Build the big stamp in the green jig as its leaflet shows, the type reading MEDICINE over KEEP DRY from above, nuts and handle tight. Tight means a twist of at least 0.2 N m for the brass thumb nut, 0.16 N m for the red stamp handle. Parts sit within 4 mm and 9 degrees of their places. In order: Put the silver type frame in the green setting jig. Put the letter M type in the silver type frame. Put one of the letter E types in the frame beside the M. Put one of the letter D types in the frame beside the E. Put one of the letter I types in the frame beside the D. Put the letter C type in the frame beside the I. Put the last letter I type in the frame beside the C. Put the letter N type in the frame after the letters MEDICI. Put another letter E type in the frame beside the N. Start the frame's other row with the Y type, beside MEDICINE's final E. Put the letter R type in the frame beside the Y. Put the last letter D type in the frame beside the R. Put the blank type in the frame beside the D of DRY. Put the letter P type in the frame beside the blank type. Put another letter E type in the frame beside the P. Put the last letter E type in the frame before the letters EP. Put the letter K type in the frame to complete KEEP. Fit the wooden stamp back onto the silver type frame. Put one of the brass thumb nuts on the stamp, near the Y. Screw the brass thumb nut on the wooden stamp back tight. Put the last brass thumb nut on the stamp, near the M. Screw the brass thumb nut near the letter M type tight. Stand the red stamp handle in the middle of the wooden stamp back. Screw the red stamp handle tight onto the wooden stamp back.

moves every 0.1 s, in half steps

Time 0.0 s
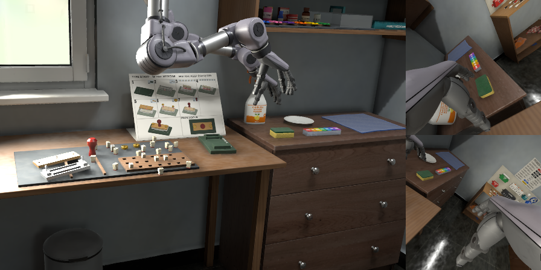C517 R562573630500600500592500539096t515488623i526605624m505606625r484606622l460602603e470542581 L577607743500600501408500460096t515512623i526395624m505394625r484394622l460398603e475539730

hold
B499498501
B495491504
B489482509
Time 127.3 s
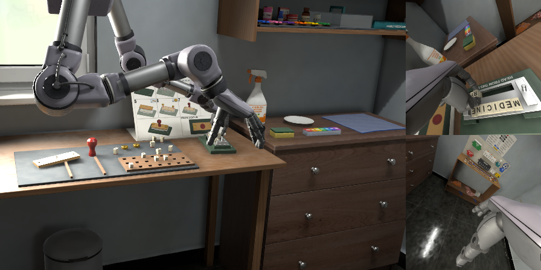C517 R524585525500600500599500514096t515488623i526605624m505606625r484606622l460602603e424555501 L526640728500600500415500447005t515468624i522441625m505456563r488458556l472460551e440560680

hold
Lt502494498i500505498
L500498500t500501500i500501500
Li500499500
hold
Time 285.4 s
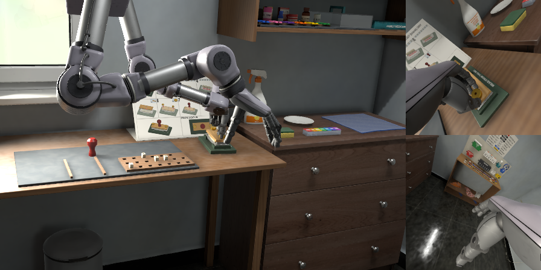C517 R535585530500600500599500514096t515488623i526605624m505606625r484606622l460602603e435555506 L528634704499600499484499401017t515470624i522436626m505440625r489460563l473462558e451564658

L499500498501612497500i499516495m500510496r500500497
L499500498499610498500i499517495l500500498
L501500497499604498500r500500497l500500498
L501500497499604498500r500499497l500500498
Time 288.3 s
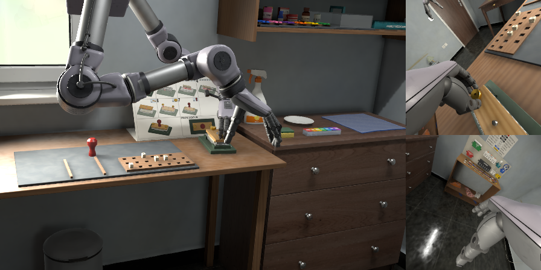C517 R536585530500600500599500514096t515488623i526605624m505606625r484606622l460602603e434555506 L528634704500600500489500599021t514473624i522435626m505438626r488458556l472461551e471549691

L497502499500402500500t501500500i500499500m500500499
L496500498499392498500t501502500i500498500m500500499
L499498498501390497500t501504500i501495500m500496499r500501502l500500502
L500498500501388497500t500503500i500496499m500496499r500501505l500501504
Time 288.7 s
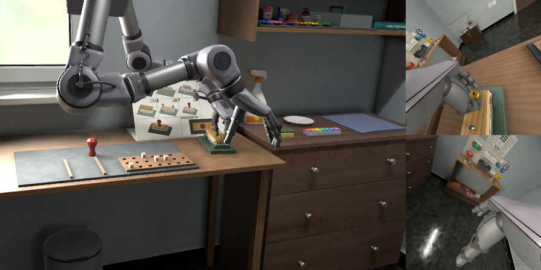C517 R535585530500600500599500514096t515488623i526605624m505606625r484606622l460602603e434555506 L527635704498600501421498561028t515475624i522432626m505433625r488458557l472461552e444559691

L501498497499392496500t500501500i500499499r500501505l500501505
L502496496499392496500t500499500r500501506l500501505
L504496495499396496500m500501500r500501505l500501504
L505496497502398496500t500499500i500501500r500501504
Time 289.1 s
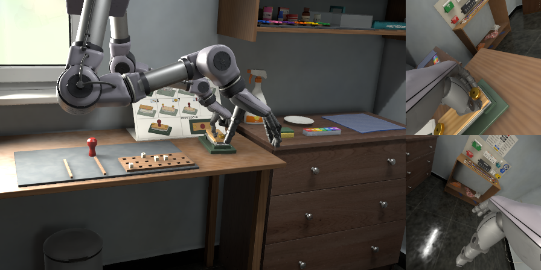C517 R535585530500600500599500514096t515488623i526605624m505606625r484606622l460602603e434555506 L527635704498600499401498487029t515475624i522431625m505431625r489460564l473462558e431565678

L505496497502400496500l500500502
L505496497502398496500r500500501l500500501
L505496497502398496500
L506496498501394497500
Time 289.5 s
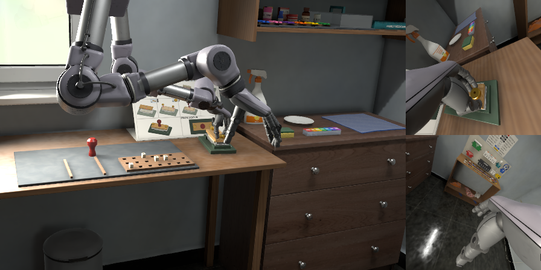C517 R535585530500600500599500514096t515488623i526605624m505606625r484606622l460602603e434555506 L528635704499600499437499422028t515475624i522431625m505432625r489460566l473462559e435567663

L504496499502392499500i500501500
L504496499502392499500
L504496499502392499500
L503498501502390499500
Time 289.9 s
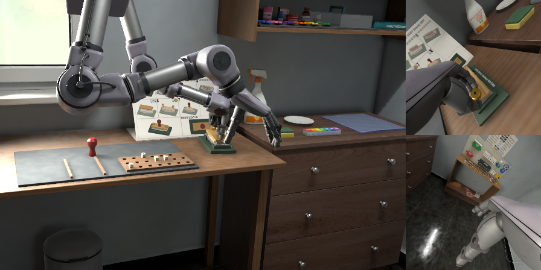C517 R535585530500600500599500514096t515488623i526605624m505606625r484606622l460602603e434555506 L528635704500600499512499401027t515475624i522432625m505432625r489460566l473462559e453564658

L504498499502388499500
L504496499500390500500
L504496502501392502500
L502496503501418502500
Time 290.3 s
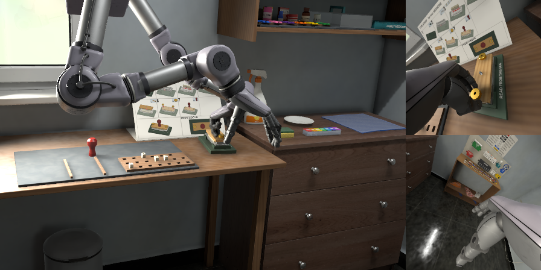C517 R535585530500600500599500514096t515488623i526605624m505606625r484606622l460602603e434555506 L529635704500600500579500439027t515475624i522432625m505432625r489460566l473462559e478552663

L501496502500462500500
hold
hold
hold
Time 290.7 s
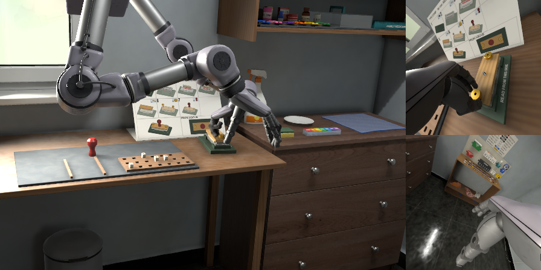C517 R535585530500600500599500514096t515488623i526605624m505606625r484606622l460602603e434555506 L528634704500600500584500446027t515475624i522432625m505432625r489460566l473462559e483548665

hold
Lt500498500i500502500m500501500
L500500500500504500500t500495500i499505500m500504500
L503500501500508500500i499505500
L500500500500518500500t500501500i499506500m500504500
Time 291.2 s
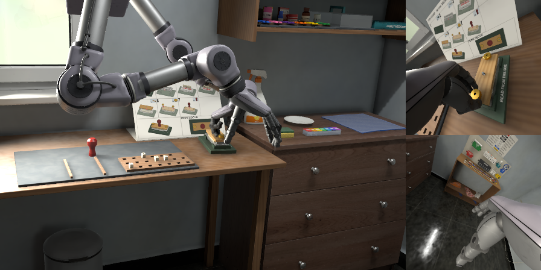C517 R535585530500600500599500514096t515488623i526605624m505606625r484606622l460602603e434555506 L528634704500600500583500444022t515472625i522435626m505435625r489460566l473462559e482549664

L500500500500536500500t500501500i500501500m500504501
L499502498500568500500m500505500
L501502497499594498500i500500499m500505500
L501502497501606497500t500493498i499507498m500503498
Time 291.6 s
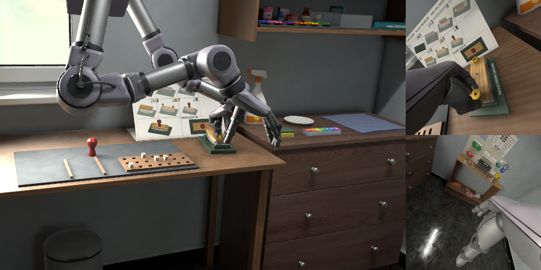C517 R535585530500600500599500514096t515488623i526605624m505606625r484606622l460602603e435555506 L528634704499600499548500412022t515474625i522435626m505439626r489460566l473462559e467558660

L502500499501610497500t501484496i499511497m500505497r500500498l500500498
L503500498501610497500t502477493i499515496m500509496r500500497
L502500499501608497500t502477493m500509496r500500497l500500497
L501500497499610498500i499515496m500510496r500500497
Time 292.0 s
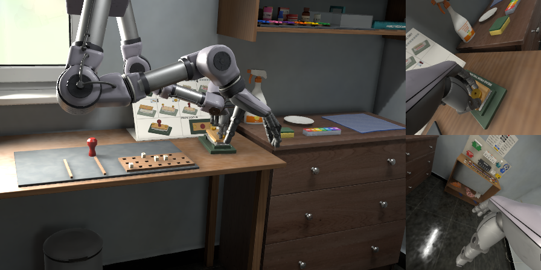C517 R535585530500600500599500514096t515488623i526605624m505606625r484606622l460602603e435555506 L528635704499600500478500402018t515471624i522436626m505440625r489460563l473462558e445565659

L499500498499610498500i499515495r500500497l500500498
L499500498499606498500i499516495r500500497l500500498
L499500498499602498500r500500497l500500498
L499500498499600498500
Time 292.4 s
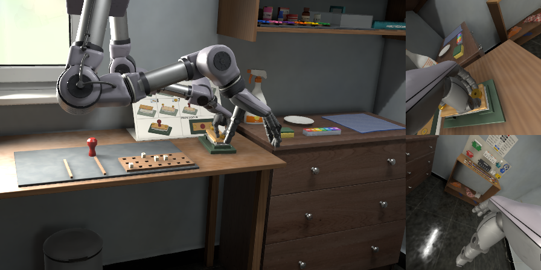C517 R535585530500600500599500514096t515488623i526605624m505606625r484606622l460602603e434555506 L528634704499600501410499456018t514471624i522436626m505440625r489460559l473462555e432566668

L499500498497600499500t503479493r500499498l500499498
L499500498497602499500
L497500499497606499500
L497500499497604502500r500499498l500499498
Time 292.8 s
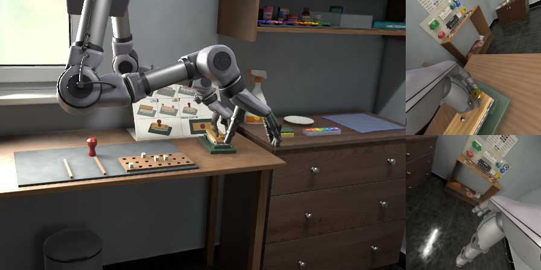C517 R535585530500600500599500514096t515488623i526605624m505606625r484606622l460602603e434555506 L528634704500600502405500531018t514471624i522436626m505440625r488459557l473462553e434563685

L497500499497608502500
L496500501497608502500
L497500502497610502500
L497500502497600502500
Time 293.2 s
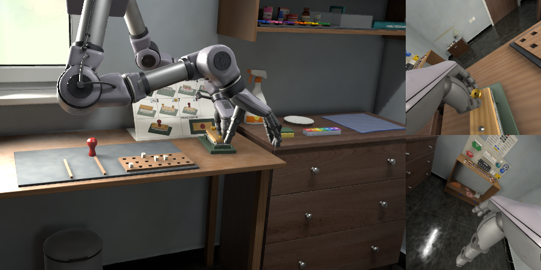C517 R536585530500600500599500514096t515488623i526605624m505606625r484606622l460602603e434555506 L529635704501600501457499591018t515471624i522436626m505440625r488458556l472461551e455556692

L497500502499586503500
L497500502499578503500
L496500501499554503500t503481494i499515495m500508496r500499500l500499500
L496498501t503479493i499516495m500509496
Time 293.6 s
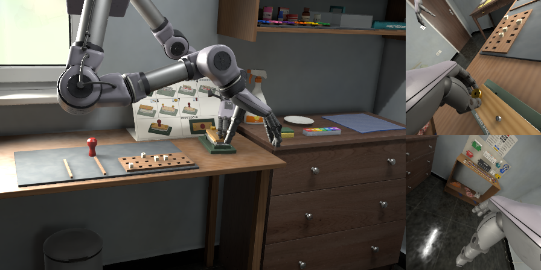C517 R536585530500600500599500514096t515488623i526605624m505606625r484606622l460602603e434555507 L529635704501600500512500599018t515471624i522436626m505440625r488458556l472460551e479544690

hold
L497500502501500502500t503481493i499514495m500508496
Lt503478493i499515495m500509496
hold
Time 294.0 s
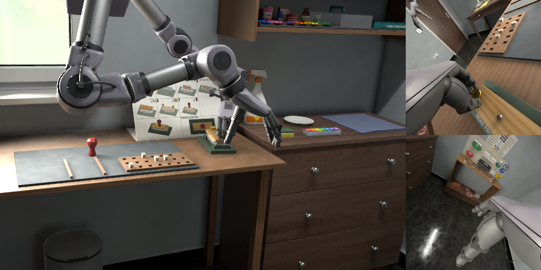C517 R536585530500600500599500514096t515488623i526605624m505606625r484606622l460602603e434555506 L528635704500600500514500599018t515471624i522436626m505440625r488457556l472460551e480544690

Lt503479493i499514495m500508496
L497500502500498500500t502490497i499507498m500504498
L497500502500494500500t501500500i500499500m500501500
L497500502501480502500t500501500m500499500
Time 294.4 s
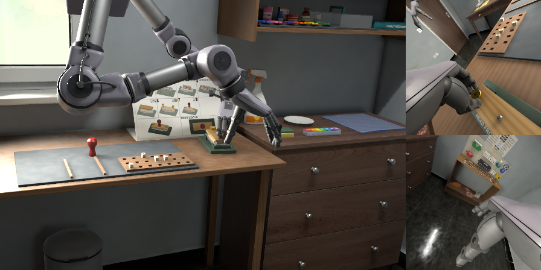C517 R536585530500600500599500514096t515488623i526605624m505606625r484606622l460602603e434555506 L528634704501600500514500599019t515472624i522436626m505440625r488457556l472460551e479545690

L495500503501462502500
L495502503500436500500t500501500i500499500m500499500
L497502502499410498500
L497500499499396498500t500504500i500496500m500498499
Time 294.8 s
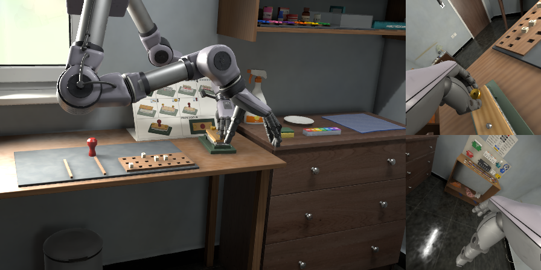C517 R535585530500600500599500514096t515488623i526605624m505606625r484606622l460602603e435555506 L528635704500600501477499597023t514473624i522434626m505436626r488457556l472460551e459554692

L499498498499392498500t500502500m500498499
L501498497499390498500i500498500
L501498497498388497500m500501499
L501498497499392496500m500501499
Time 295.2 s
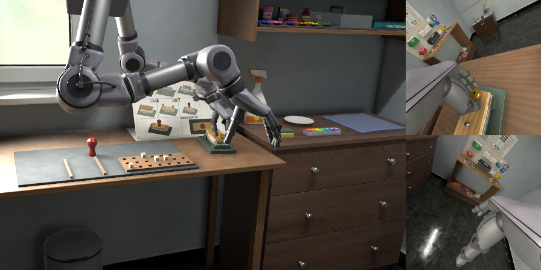C517 R535585530500600500599500514096t515488623i526605624m505606625r484606622l460602603e435555506 L528635704498600500409498542028t514475624i522431626m505433625r488457556l472460551e436562687

L501498497501394497500
L502498496501398497500m500502500
L502498496501398497500m500502500
L503498498501400497500
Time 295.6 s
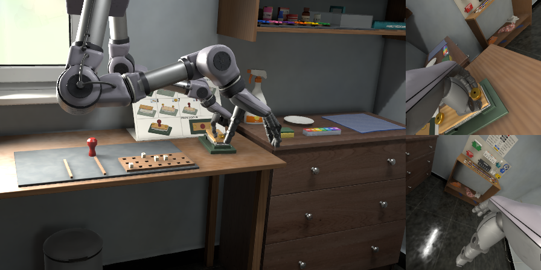C517 R535585530500600500599500514096t515488623i526605624m505606625r484606622l460602603e434555506 L528635704499600499406499467028t514475624i522431626m505434625r488457556l472460551e431566671

L503498498502398499500
L503498498502396499500
L505498497503394498500
L504498499503392498500
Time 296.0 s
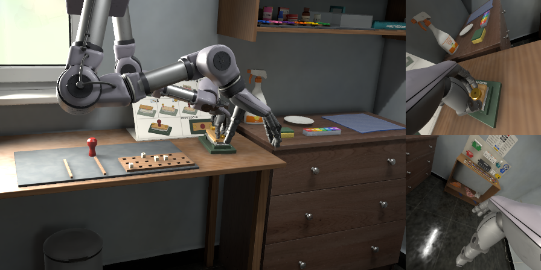C517 R535585530500600500599500514096t515488623i526605624m505606625r484606622l460602603e434555506 L528635704499600499455499411027t514475624i522431626m505435625r488457556l472460551e441566660

L504498499502390499500t500499500m500498500r500501503l500501503
L503498501500390500500
L503498501501392502500i500500499r500501503
L503498501501390502500r500501504l500501503
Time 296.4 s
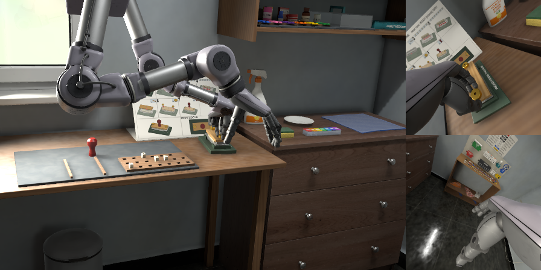C517 R535585530500600500599500514096t515488623i526605624m505606625r484606622l460602603e434555506 L528635704500600500534499406027t515474624i522431626m505433625r488458559l473461554e462560659

L503498501501390502500i500501500m500499501r500501505l500501504
L501496502501404502500i500501500r500501505l500501504
L501496502500444500500r500501504l500501503
L497498499
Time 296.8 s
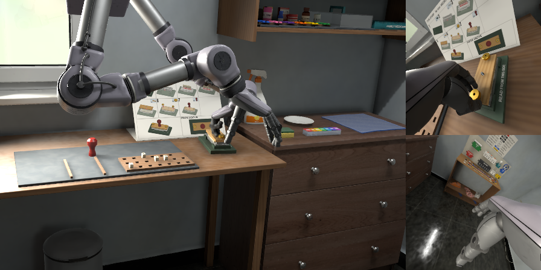C517 R536585530500600500599500514096t515488623i526605624m505606625r484606622l460602603e434555506 L529634704501600501583500445027t515474624i522432625m505432626r489460565l473462558e483548664

L496500498498496501500
hold
hold
hold
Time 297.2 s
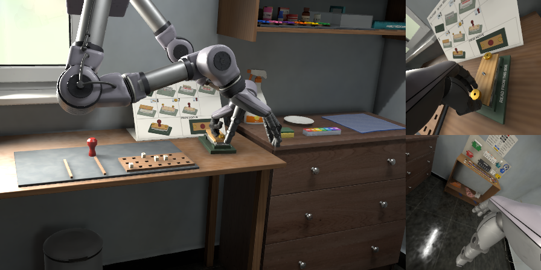C517 R535585530500600500599500514096t515488623i526605624m505606625r484606622l460602603e434555506 L528634704500600500584500446027t515474624i522432625m505432626r489460566l473463559e483548665

hold
L500500500
hold
L497502499
hold
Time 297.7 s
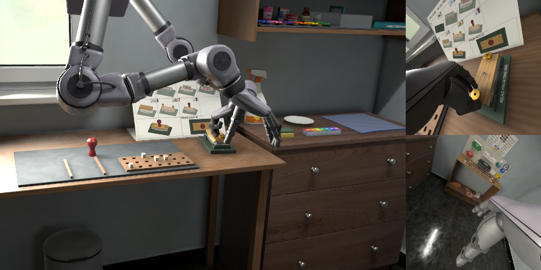C517 R535585530500600500599500514096t515488623i526605624m505606625r484606622l460602603e434555506 L528635704500600500584500446027t515474624i522432625m505432626r489460566l473463559e483548665

L500500500
Li500501500m500501500
L502500499500502500500t500496500i500504500m500505500
L500500500500506500500t500495500i500505500m500506500
L500500500500514500500t500495500i499505500m500506500
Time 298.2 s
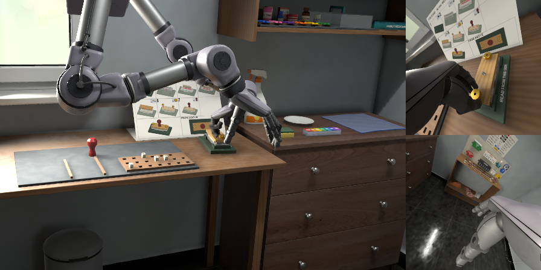C517 R535585530500600500599500514096t515488623i526605624m505606625r484606622l460602603e434555506 L528635704500600500583500445022t514472624i522435626m505436626r489460566l473463559e482549664

L500500500500526500500t501500500i500501500m500506500
L502502499500554500500t501494499i500504499m500503499
L502502499500586500500t501485495i499508497m500506496r500500498l500500498
L499502498502604499500t502477492i499512496m500509495r500500497
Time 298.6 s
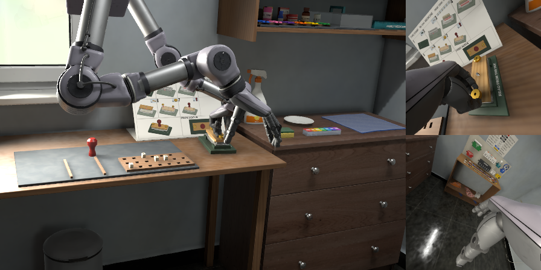C517 R535585530500600500599500514096t515488623i526605624m505606625r484606622l460602603e434555506 L528635704500600499563500422020t515472625i522436626m505438626r489460566l473463559e470557660

L499500498501608497500t502477492i499513496m500510495l500500497
L499500498499610498500r500500497
L499500498502612499500r500500497l500500498
L497500499501610497500t501478493l500500498
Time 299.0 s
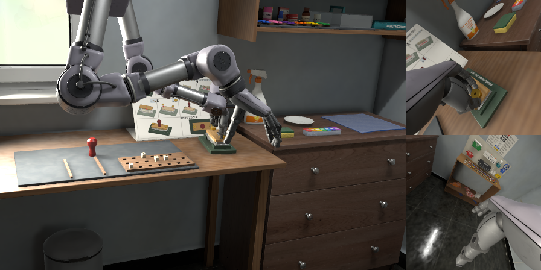C517 R535585530500600500599500514096t515488623i526605624m505606625r484606622l460602603e435555506 L528635704499600500475500403017t515470624i522436626m505439625r489460561l473463556e446565658

L497500499499608498500i499514496r500499497l500500498
L497500499499606498500
L498500501499602498500r500499497l500499498
L498500501499600498500
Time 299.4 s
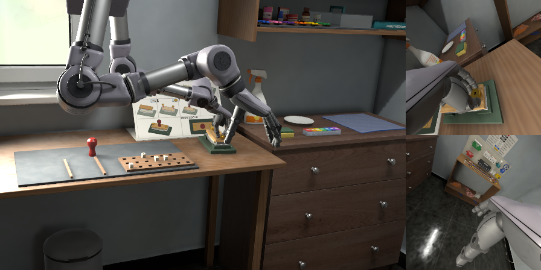C517 R535585530500600500599500514096t515488623i526605624m505606625r484606622l460602603e434555506 L528635704499600500414500450017t514469624i522436626m505438625r488459558l473462553e433566667

L497500499499600498500
L497500499497600499500i499514495r500499499l500499499
L498500501498604501500
L498500501498606501500
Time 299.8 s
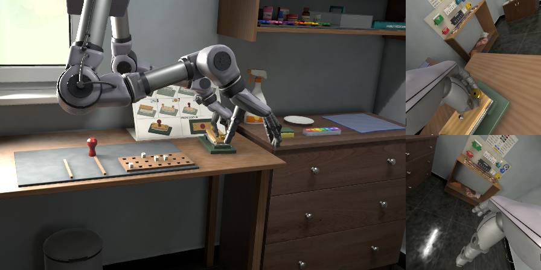C517 R535585530500600500599500514096t515488623i526605624m505606625r484606622l460602603e434555506 L528635704500600501403500524017t513469624i522436626m505438625r488458556l473461552e433563683

L497500499497606502500t504479493r500499499l500499499
L497500502497608502500
L497500502497610502500
L497500502497604502500
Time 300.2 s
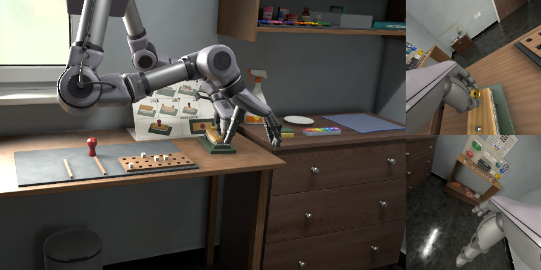C517 R535585530500600500599500514096t515488623i526605624m505606625r484606622l460602603e434555506 L528635704501600501450499587017t514469624i522436625m505438625r488457555l472460551e452557692

L498500501497590502500
L497500499499576503500
L496500501501566502500
L496498501499538503500
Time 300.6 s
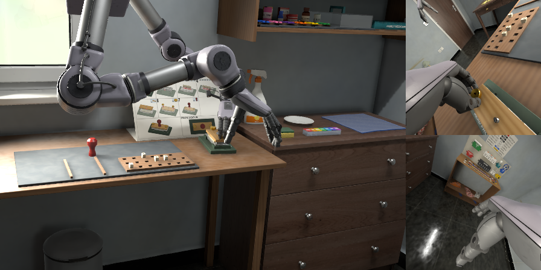C517 R536585530500600500599500514096t515488623i526605624m505606625r484606622l460602603e434555507 L528635704501600500503500600017t514470624i522436625m505439625r488457555l472460551e477546690

L497498499499512503500
L497500499
hold
Lt502485495i499510497m500507497
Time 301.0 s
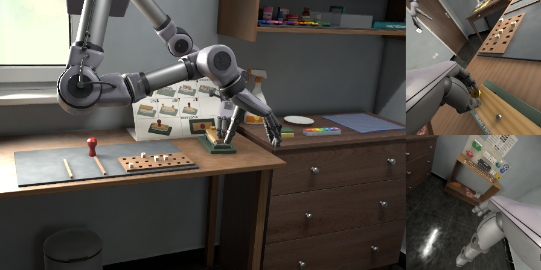C517 R536585530500600500599500514096t515488623i526605624m505606625r484606622l460602603e434555506 L528635704500600500514500599017t514470624i522436625m505439625r488457555l472460551e481543690

L497500499500496500500t501495499i500503499m500502499
L497500499500488500500t500501500i500499500m500499500
L498502501500472500500
L498502501500450500500i500499500m500499500
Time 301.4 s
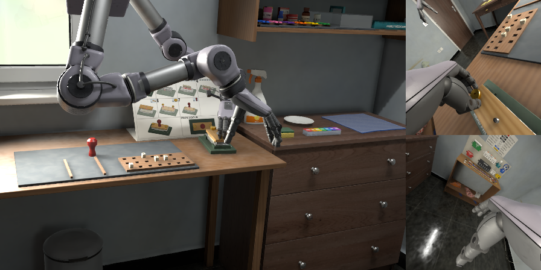C517 R536585530500600500599500514096t515488623i526605624m505606625r484606622l460602603e434555506 L528635704500600500499500600022t513472625i522435625m505436625r488457555l472460551e475547691

L497502499500424500500t501500500i500499500
L497500499500402500500t501502500i500496500m500497500
L497498499499390498500t501503500m500498499
L499498498499392496500i500498500m500499499
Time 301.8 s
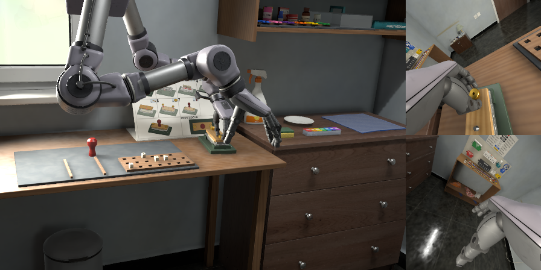C517 R535585530500600500599500514096t515488623i526605624m505606625r484606622l460602603e434555506 L527635704498600501434498575028t514474625i522431625m505432625r488457555l472460551e450558692

L501498497499390496500t500501500
L501498494499390496500i500501500
L502496496499390496500
L502496496501392497500
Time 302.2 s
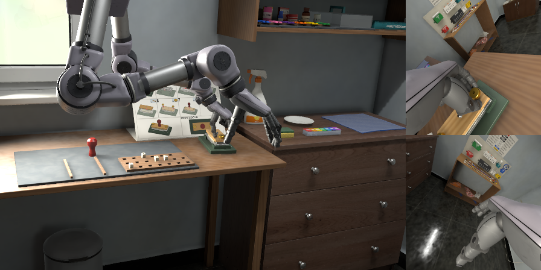C517 R535585530500600500599500514096t515488623i526605624m505606625r484606622l460602603e434555506 L527635704498600500400498504028t514475625i522431626m505432625r488457555l472460551e432564681

L503496498501398497500m500502500
L505496497502400496500
L503498498502398496500
L502498496502398499500
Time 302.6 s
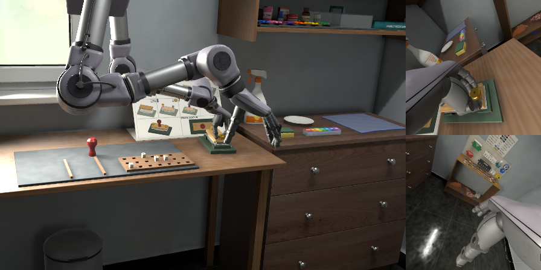C517 R535585530500600500599500514096t515488623i526605624m505606625r484606622l460602603e434555506 L527635704499600499425499434027t514475625i522432626m505434625r488457555l472460551e433566666

L503496498502394499500
L504496499503394498500
L503498501503390498500
L504498499502390499500
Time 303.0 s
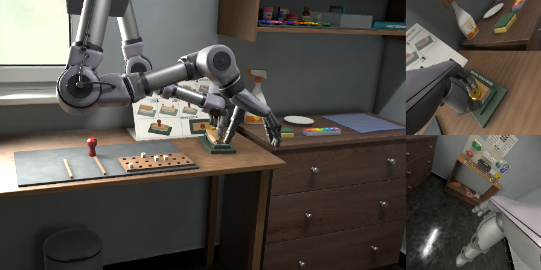C517 R535585530500600500599500514096t515488623i526605624m505606625r484606622l460602603e434555506 L528635704500600500485500401027t514475625i522432626m505434625r488457555l472460551e448565658

L504496499502392499500m500499500r500501502l500501502
L503496501500392500500r500502506l500501504
L501498502500390500500m500498500r500502507l501502505
L502496503500392500500m500499500r500502506l500501505
